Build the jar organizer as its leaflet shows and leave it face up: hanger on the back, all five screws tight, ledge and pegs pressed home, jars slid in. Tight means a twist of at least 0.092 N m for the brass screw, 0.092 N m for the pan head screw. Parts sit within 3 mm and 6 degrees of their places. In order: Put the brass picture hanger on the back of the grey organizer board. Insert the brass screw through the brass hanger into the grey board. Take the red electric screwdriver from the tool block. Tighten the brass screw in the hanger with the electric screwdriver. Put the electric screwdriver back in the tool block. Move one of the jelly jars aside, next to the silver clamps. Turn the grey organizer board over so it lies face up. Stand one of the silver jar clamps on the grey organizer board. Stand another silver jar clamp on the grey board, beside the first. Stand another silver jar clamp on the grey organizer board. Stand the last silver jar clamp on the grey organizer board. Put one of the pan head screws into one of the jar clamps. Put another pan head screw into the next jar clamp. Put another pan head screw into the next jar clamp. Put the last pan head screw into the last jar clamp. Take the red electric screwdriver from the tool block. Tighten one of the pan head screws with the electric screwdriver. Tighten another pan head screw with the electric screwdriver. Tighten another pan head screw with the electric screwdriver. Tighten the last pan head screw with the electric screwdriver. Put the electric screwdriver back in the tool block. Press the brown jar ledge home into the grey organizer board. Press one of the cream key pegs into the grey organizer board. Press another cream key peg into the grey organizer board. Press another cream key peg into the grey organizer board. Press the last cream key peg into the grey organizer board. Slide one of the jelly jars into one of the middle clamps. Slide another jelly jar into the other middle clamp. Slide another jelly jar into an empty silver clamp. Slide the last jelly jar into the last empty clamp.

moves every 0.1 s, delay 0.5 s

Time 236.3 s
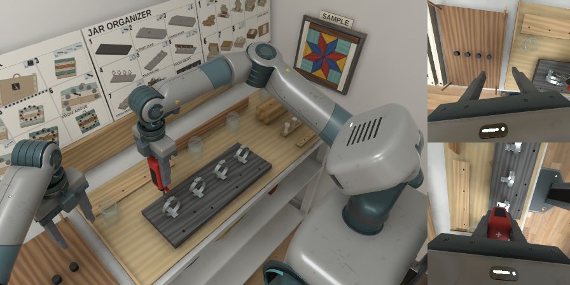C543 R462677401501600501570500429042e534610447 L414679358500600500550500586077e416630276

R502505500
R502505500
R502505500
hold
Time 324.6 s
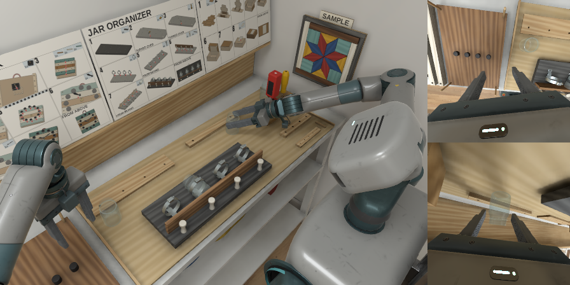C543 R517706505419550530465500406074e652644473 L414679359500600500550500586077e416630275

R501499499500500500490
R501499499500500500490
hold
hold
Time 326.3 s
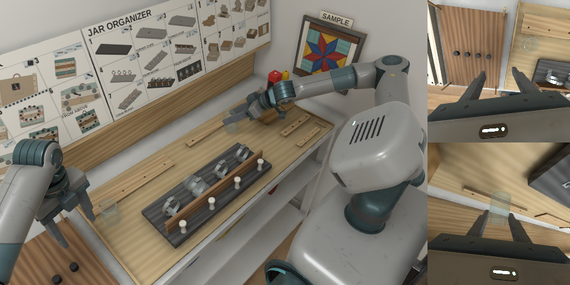C543 R513698497434569529459499409057e643634477 L414679359500600500550500586077e416630275

R482500456481509472500
R482501455480509473500
R482502455479509474500
R482502455479509475500
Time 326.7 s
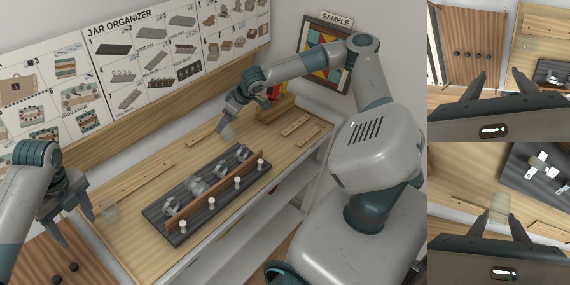C543 R506697483468593519449500414057e615618480 L414679359500600500550500586077e416630276

R482503456479509476500
R485508460481508480500
R490513466484506484500
R497519478490504490500
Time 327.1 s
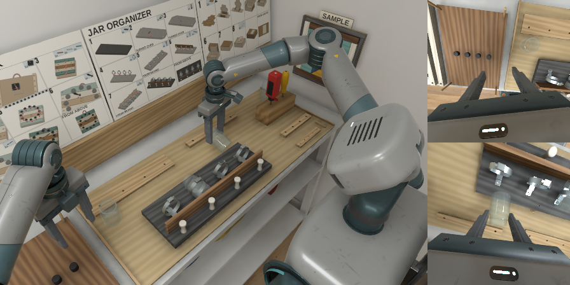C543 R500698467504600497439500421057e584612476 L414679359500600500550500586077e416630275

R502520488
R504514495e496508499
hold
hold
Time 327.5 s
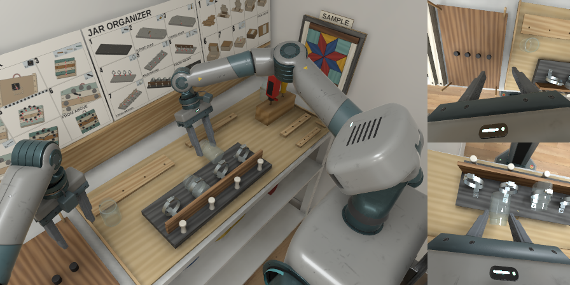C543 R493700452530591471431500428057e559619469 L414679358500600500550500586077e416630275

hold
hold
hold
hold
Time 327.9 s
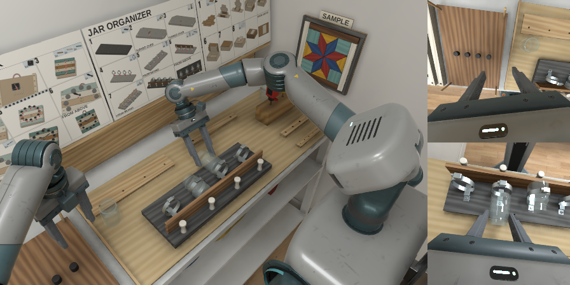C543 R493706447535587465429500430057e553627467 L414679359500600500550500586077e416630275

hold
R502499501
hold
hold
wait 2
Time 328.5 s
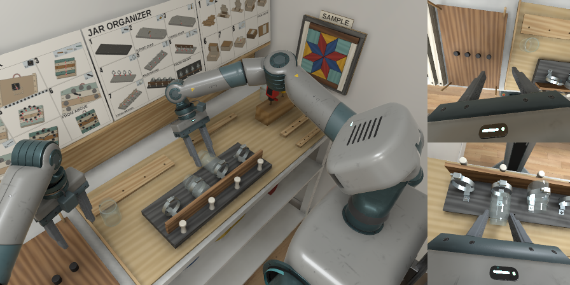C543 R493706447535587465429500430057e553626467 L414679358500600500550500586077e416630275

R503498498
R505498497
R506498495500500501500
R506499495
R506499495
R506499495
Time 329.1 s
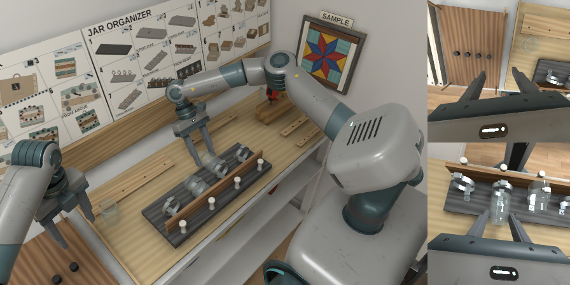C543 R493706447535587465429500430057e553626467 L414679358500600500550500586077e416630275

R506499495
R507499495
R507499495
R507499495
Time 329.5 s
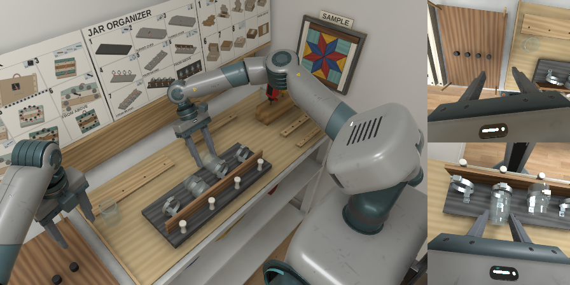C543 R495706446534587465429500430057e555625468 L414679358500600500550500586077e416630275

R506499495
R506499495
R506499495
R506499495
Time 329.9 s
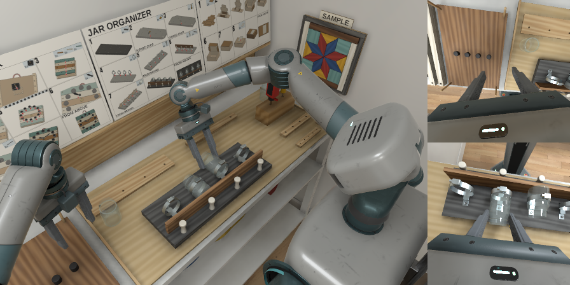C543 R497706444534587465429500430057e556625469 L414679358500600500550500586077e416630275

R506499495
R506499495
R506499494
R506499495
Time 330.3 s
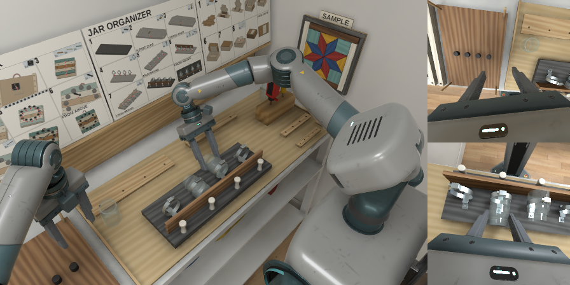C543 R498706443534587465429500430057e558624469 L414679358500600500550500586077e416630275

R507499495
R507499495
R506499495
R506499495
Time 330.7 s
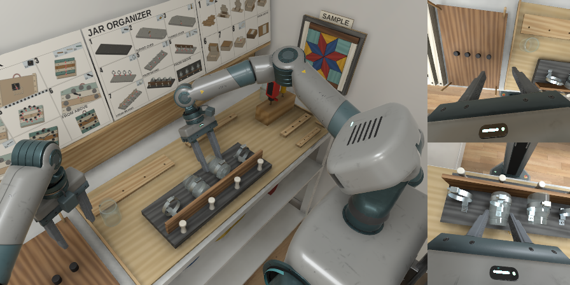C543 R500706441534587465429500430057e559624470 L414679358500600500550500586077e416630275

hold
hold
R501499500
hold
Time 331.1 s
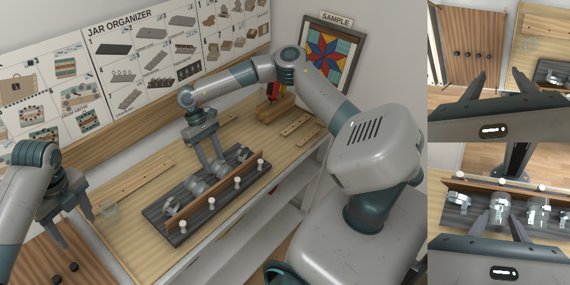C543 R502706439534587465429500430057e561623471 L414679358500600500550500586077e416630275

hold
hold
hold
hold
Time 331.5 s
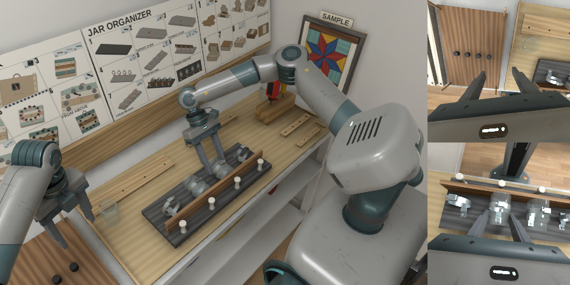C543 R503706438534587465429500430057e562623471 L414679359500600500550500586077e416630275

R501499500501500500517
hold
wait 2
R501495500
R500485502
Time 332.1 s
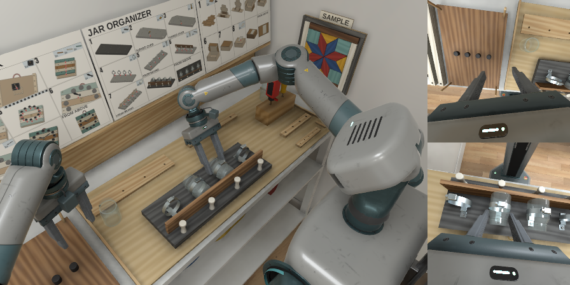C543 R503706438534587465429500430057e561623471 L414679358500600500550500586077e416630275

R498473506501502501500
R498463513502504503500
R501461523506509506500
R507466536512516509500
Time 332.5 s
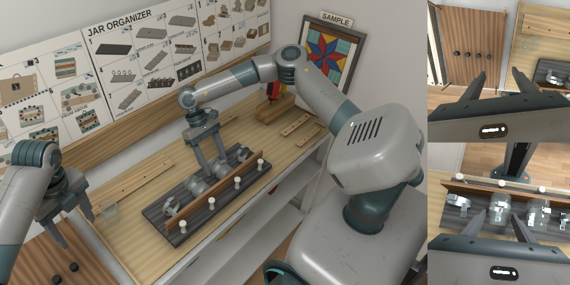C543 R503706438535587466429501430074e561623471 L414679358500600500550500586077e416630275

R512473547517522512500
R515479553520525512500
R516483555521525511500e550474503
R516488555522525510500
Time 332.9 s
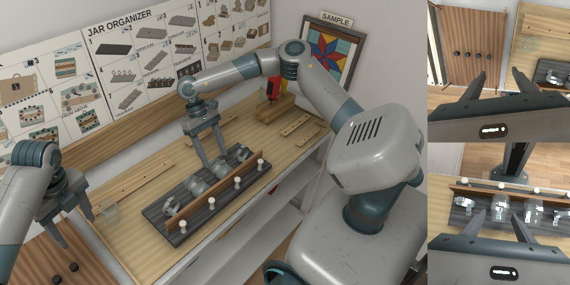C543 R502697441531589466427500432074e563619471 L414679358500600500550500586077e416630275

R517494556523525508500
R519500556524526506500
R520503557524526503500
R521505557525525501500e508499500
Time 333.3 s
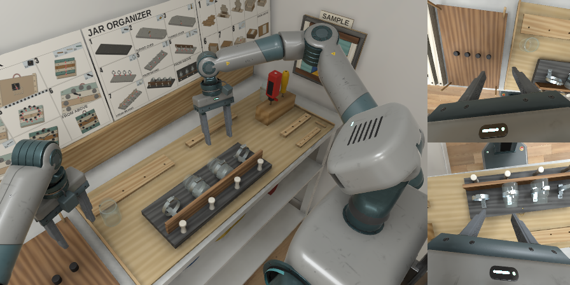C543 R505687458511597480411501454074e580608474 L414679359500600500550500586077e416630275

R522505556525525499500e501508503
R523505556525526498500e494516506
R524505556525526496500e486516505
R525504555525526493500e478519505
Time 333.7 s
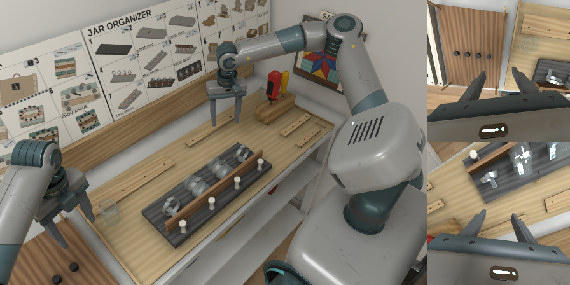C543 R511686479499600507401500485074e594601474 L414679358500600500550500586077e416630275

R526504554524526491500
R526503553523526489500
R527503552522525487500
R528503551521525485500
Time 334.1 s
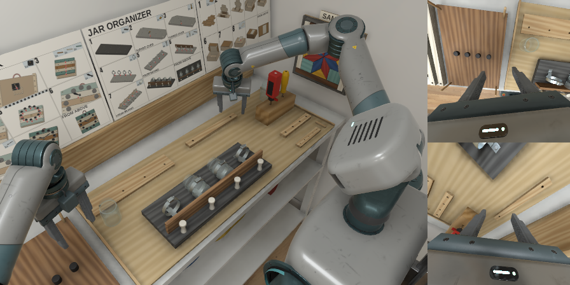C543 R518688499506593536402500518074e597602474 L414679359500600500550500586077e416630275

R530502550520524485500
R533501550517522486500e461537499
R537500548513517488500e476537502
R542500546508511491500e492530505
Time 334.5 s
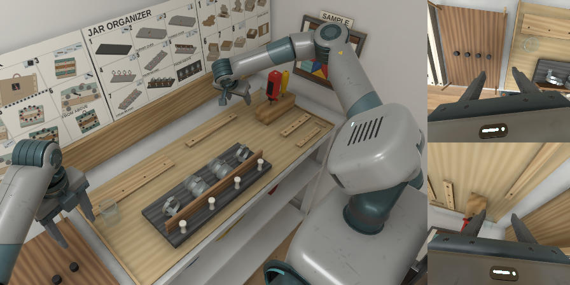C543 R527690520531578555413500549074e589608475 L414679359500600500550500586077e416630275

R544500544504506495500e510525508
R545500542502502498500e521520510
R542500538e523518510
R534500530e520516508
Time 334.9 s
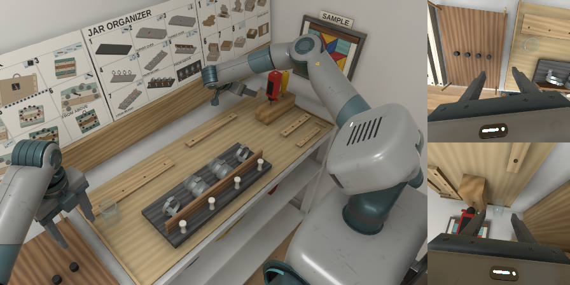C543 R538690538559557557431500572074e574617474 L414679359500600500550500586077e416630275

R523499520e512514506
R512499510e506510503
hold
hold
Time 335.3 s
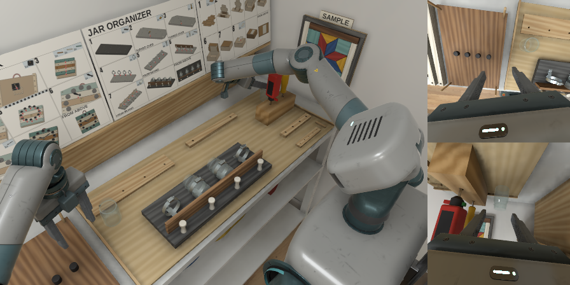C543 R553691555567551555437500577074e576626477 L414679359500600500550500586077e416630275

hold
hold
hold
R500499498
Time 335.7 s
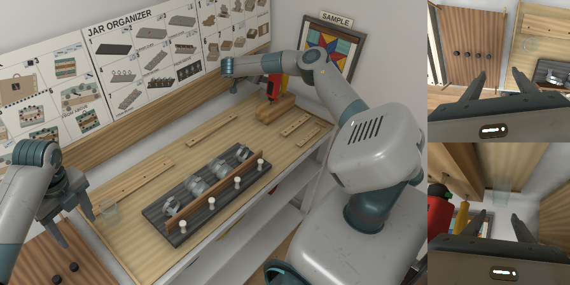C543 R560691562567550555436500577074e583629480 L414679359500600500550500586077e417630275

hold
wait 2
R503509501
R505519502
R507528504
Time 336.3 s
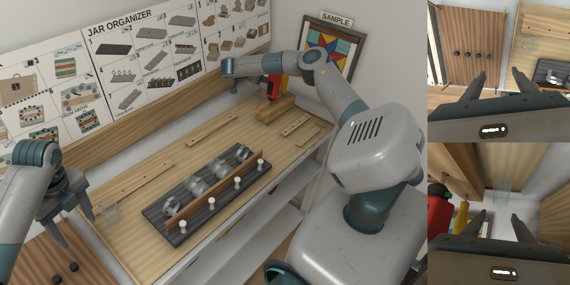C543 R560691562566550555436500577074e583630480 L414679359500600500550500586077e416630275

R507530505
R507528505
R506523503
R504514501
hold
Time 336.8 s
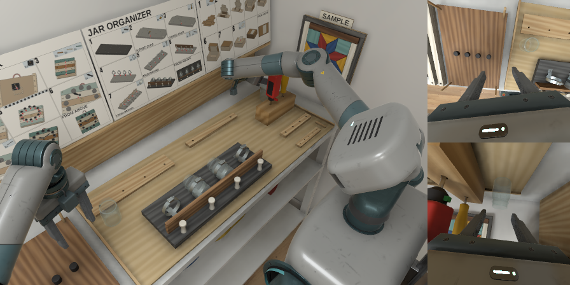C543 R560694562566550555436500577074e583631480 L414679359500600500550500586077e416630275

R502500499500500500500
R501499499
R501499499500500500460
R501499499500500500460
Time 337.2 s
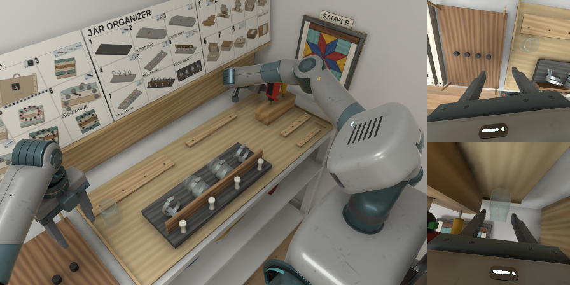C543 R563704564567550555436500577074e582638480 L414679359500600500550500586077e416630275

R501499499500500500460
R501499499500500500490
R501499499500500500490
R501499499500500500490
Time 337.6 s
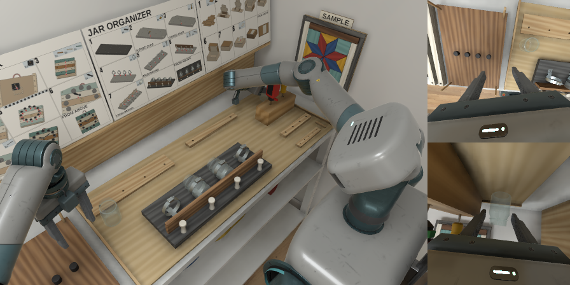C543 R563706564567550555436500577074e582639480 L414679359500600500550500586077e416630275

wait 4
R499489497
R494480493
R481479481
R468485468
R458492458500500500500
R455494454499498501500
R456496451495492505500
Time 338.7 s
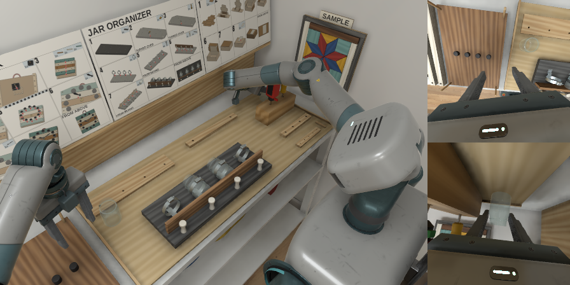C543 R563705564567550555436500577057e582639480 L414679359500600500550500586077e416630275

R459497450490486510500
R466497453485480514500
R472497456481476515500
R476498459478474515500
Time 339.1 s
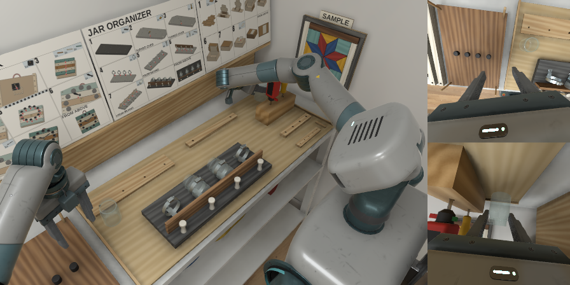C543 R553700555566550556436500577057e579634479 L414679359500600500550500586077e416630275

R478500458477473514500
R478501458476473512500
R479501456475472510500
R479501456474472508500
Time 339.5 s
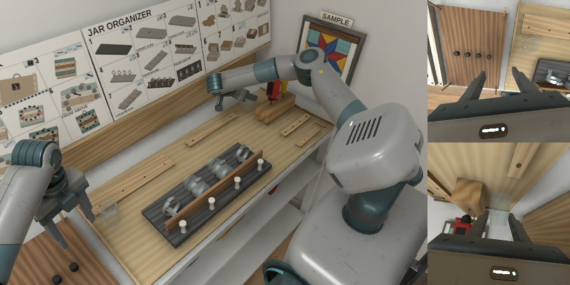C543 R538699537552562559425500566057e582628479 L414679359500600500550500586077e416630275

R480501454473472506500e516504501
R482502454473473503500e504505501
R483501454473473501500e495505501
R484500454473473499500e486507501
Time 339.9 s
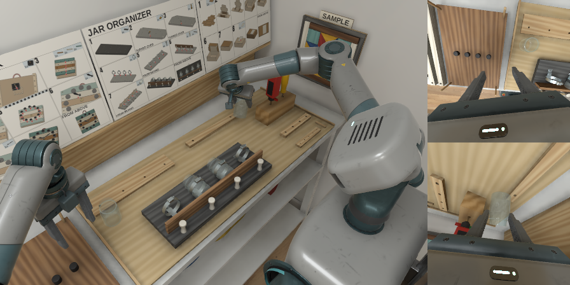C543 R529699522521583551407501537057e598625481 L414679359500600500550500586077e416630275

R485499453473472497500e475509501
R486499453474472494500e465510500
R487498453475472492500e457510498
R489498454476473490500e450509495
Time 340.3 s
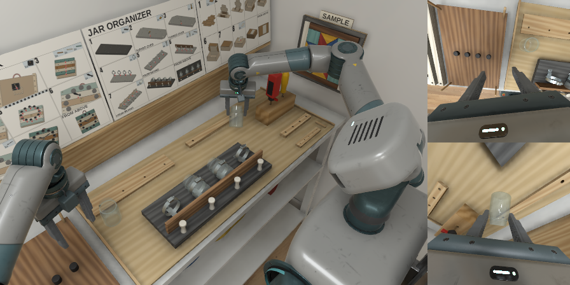C543 R522700506502597525400501503057e606625482 L414679359500600500550500586077e416630275

R490498455477473488500e443511492
R493502459480476487500
R496507464483479488500e448511489
R500515475490486492500e465506491
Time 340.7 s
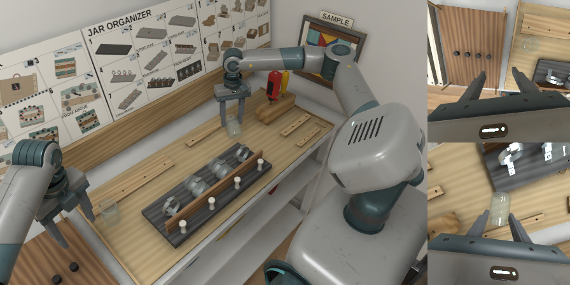C543 R517700489503600493405501469057e599628482 L414679359500600500550500586077e416630275

R503519486495493496500e482505495
R504514494
hold
R502501500
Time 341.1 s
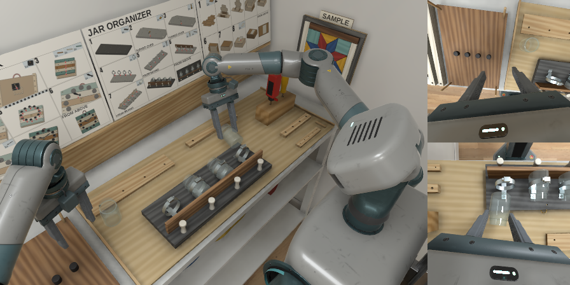C543 R513700473524592469421500439057e581631479 L414679359500600500550500586077e416630275

hold
hold
hold
hold
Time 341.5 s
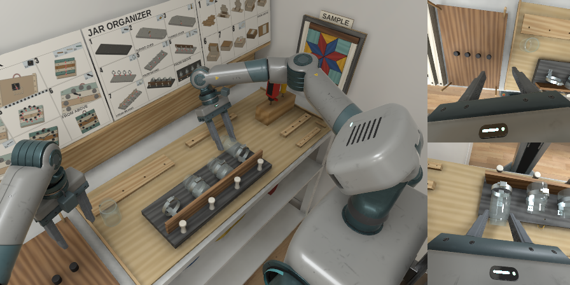C543 R513706466535587464429500429057e573633477 L414679359500600500550500586077e416630275

R502499498
R504499497
R505499495
R506499495
R506499494501499501500
R506499495
